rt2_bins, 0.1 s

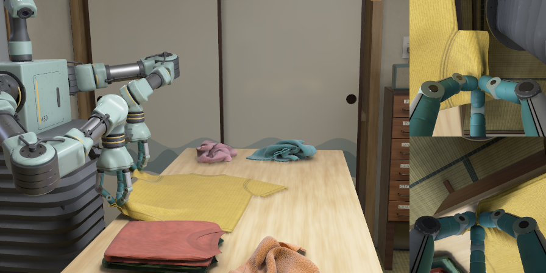R 375 -189 868, 0 0 -100, 83 56 0, 3, tips 0 -10 144, 8 5 143, -8 4 143. L 328 122 877, 0 0 -100, -87 -50 0, 1, tips 0 10 144, 7 -4 144, -7 -4 143. Base. Camera 850 -1367 1290, -19 96 -20, 98 19 -3

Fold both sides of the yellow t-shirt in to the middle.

0 128 128 128 128 128 128 238 128 128 128 128 128 128 128 128 128 128 128 128 128 128 128 236 128 128 128 128 128 128 128 128 128 128 128 128
